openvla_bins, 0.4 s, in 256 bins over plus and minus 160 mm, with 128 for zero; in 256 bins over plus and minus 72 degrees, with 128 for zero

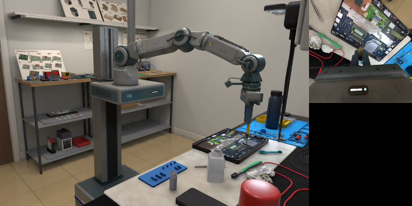R 376 68 953, -1 98 22, 11 -22 97, 10. Base. Camera 409, 2 -97 -23

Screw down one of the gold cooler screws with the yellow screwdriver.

130 128 125 129 48 110 0 128 128 128
